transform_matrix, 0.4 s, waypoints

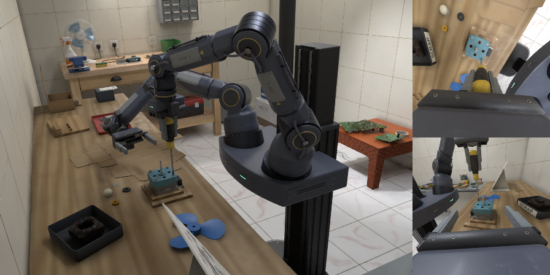R 469 -198 131, -26 96 -7, 97 26 0, 110. L 404 -18 226, 1 0 -100, -95 -32 -1, 29. Base. Camera 698 995 640, -36 -85 -38, -91 40 -5
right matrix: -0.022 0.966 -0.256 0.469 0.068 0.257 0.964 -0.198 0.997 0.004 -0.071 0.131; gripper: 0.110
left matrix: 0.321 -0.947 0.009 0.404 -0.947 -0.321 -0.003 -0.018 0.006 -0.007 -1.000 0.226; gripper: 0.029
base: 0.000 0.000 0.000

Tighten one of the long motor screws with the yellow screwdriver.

right matrix: -0.023 0.966 -0.257 0.469 0.068 0.258 0.964 -0.198 0.997 0.004 -0.071 0.131
left matrix: -0.613 -0.790 -0.002 0.403 -0.790 0.613 0.002 -0.017 0.000 0.003 -1.000 0.224; gripper: 0.000
